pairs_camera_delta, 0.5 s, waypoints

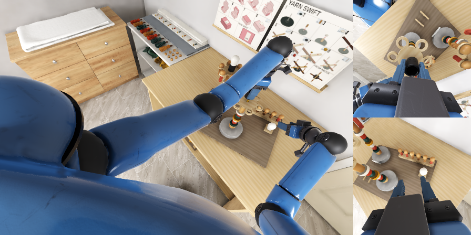R 522 36 722, 4 -22 97, 100 5 -3, 44. L 338 -111 693, 0 53 85, 15 -84 52, 35. Base. Camera 874, 0 -53 -85

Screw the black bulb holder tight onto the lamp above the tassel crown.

R: position x=+0 y=+0 z=+1 | L: position x=+5 y=+9 z=+5 rotation rx=-0.3 ry=+0.0 rz=-0.6 grip=-7 | base forward=+0 left=+0 turn_left=+0.0
